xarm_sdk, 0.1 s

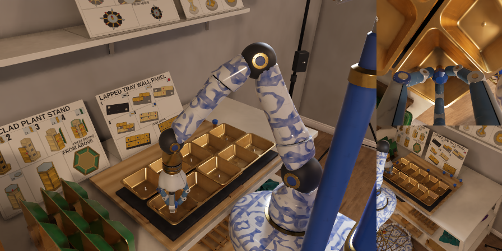R 369 210 74, 1 -2 -100, -98 -22 -1, 24, tips 0 -19 146, 19 10 146, -17 10 145. Base. Camera -183 722 810, 60 -63 -50, -72 -69 1
arm.set_servo_cartesian([368.9, 210.2, 74.4, -179.4, -1.2, -77.5])
arm.set_gripper_position(143)
arm.move_thumb(0.0, -19.2, 145.9)
arm.move_index(19.2, 9.6, 145.9)
arm.move_middle(-16.5, 10.0, 145.3)
base.move(0.0, 0.0, 0.0)

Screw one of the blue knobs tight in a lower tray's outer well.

arm.set_servo_cartesian([369.3, 208.9, 73.2, -180.1, -1.5, -106.5])
arm.set_gripper_position(55)
arm.move_thumb(0.0, -6.1, 139.9)
arm.move_index(2.4, -0.4, 136.9)
arm.move_middle(-1.9, 1.4, 137.5)
base.move(0.0, -0.1, 0.0)
